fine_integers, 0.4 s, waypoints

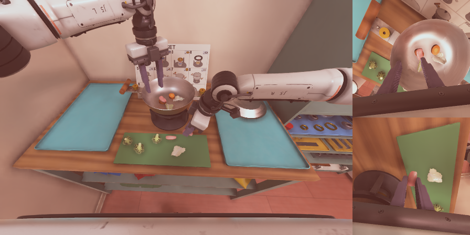R 428 -48 72, 12 29 -95, -93 38 0, 20. L 562 90 203, 1 0 -100, 61 -79 0, 50. Base. Head 0 50. Camera 147 -1 497, 64 0 -77, 0 -100 0
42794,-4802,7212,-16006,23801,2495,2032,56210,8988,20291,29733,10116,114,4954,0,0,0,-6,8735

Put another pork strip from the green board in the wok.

44164,-4903,18760,-16361,24233,1505,47,48154,17765,20966,29729,10118,16,6705,-4,5,3,-3,8733
